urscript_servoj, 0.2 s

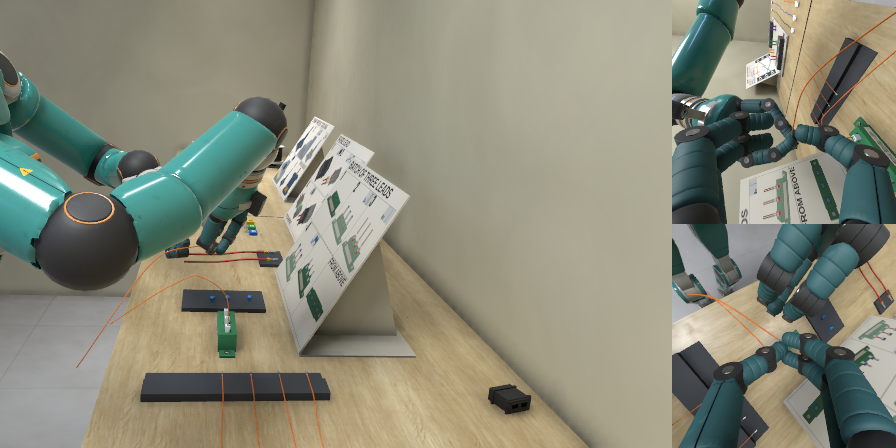R joints 71 43 -37 99 96 -90 2, 448 -36 167, -20 52 -83, 52 77 36, 0, tips 0 -5 144, 12 6 146, -12 4 145. L joints 47 54 -48 132 39 -26 20, 410 -28 180, 39 -89 -25, -9 23 -97, 20, tips 0 19 130, 12 -18 130, -12 -18 131. Torso joints 451. Base. Camera 421 -1020 435, 21 95 -22, 98 -19 9
servoj([1.2393, 0.7541, -0.6462, 1.7265, 1.6737, -1.5678, 0.0291]) # right
rq_move(255) # right
set_thumb([0.000, -0.005, 0.144]) # right
set_index([0.012, 0.006, 0.146]) # right
set_middle([-0.012, 0.004, 0.145]) # right
servoj([0.8213, 0.9453, -0.8338, 2.3045, 0.6736, -0.4541, 0.3533]) # left
rq_move(214) # left
set_thumb([0.000, 0.019, 0.130]) # left
set_index([0.012, -0.018, 0.130]) # left
set_middle([-0.012, -0.018, 0.131]) # left
set_torso([0.451])
set_base([0.000, 0.000, 0.0000])

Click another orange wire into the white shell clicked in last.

servoj([1.2386, 0.7533, -0.6451, 1.7249, 1.6754, -1.5679, 0.0271]) # right
set_thumb([0.000, 0.000, 0.141]) # right
set_index([0.012, 0.002, 0.144]) # right
set_middle([-0.012, 0.001, 0.143]) # right
servoj([0.8300, 0.9475, -0.8468, 2.2971, 0.6726, -0.4444, 0.3373]) # left
rq_move(219) # left
set_thumb([0.000, 0.017, 0.130]) # left
set_index([0.012, -0.016, 0.130]) # left
set_middle([-0.012, -0.016, 0.131]) # left
set_base([0.000, 0.000, 0.0001])
